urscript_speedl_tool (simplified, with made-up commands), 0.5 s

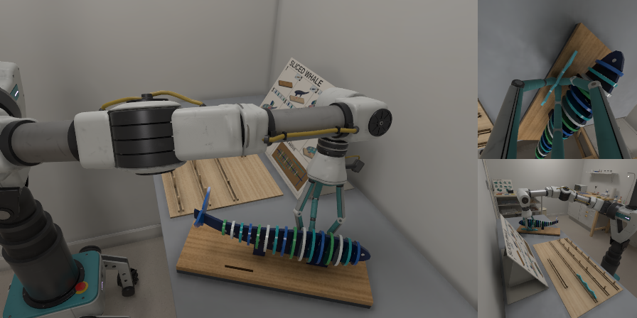R 192 527 440, -6 96 -27, -15 -28 -95, 1, tips 0 -8 199, 5 5 198, -5 4 198. Base. Camera 1429, 3 59 81, 100 -5 0

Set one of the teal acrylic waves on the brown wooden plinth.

speedl(in_tool([0.000, -0.002, 0.005, 0.00, 0.00, 0.00]), a=5)
rq_move(253)
set_thumb([0.000, 0.000, 0.000])
set_index([0.000, 0.000, 0.000])
set_middle([0.000, 0.000, 0.000])
set_base([0.000, 0.000, 0.000])
